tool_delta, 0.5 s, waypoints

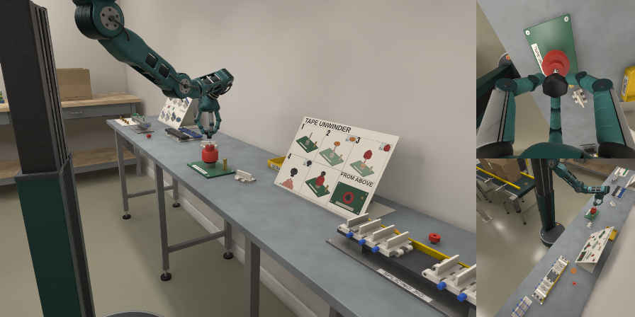R -127 338 1493, 0 100 0, 97 0 -25, 39, tips 0 -28 152, 24 14 152, -24 14 152. Base. Camera 517, 0 30 95, 100 0 0

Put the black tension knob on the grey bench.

R457532480500500542486t500516495i485490493m516489493 B500500500
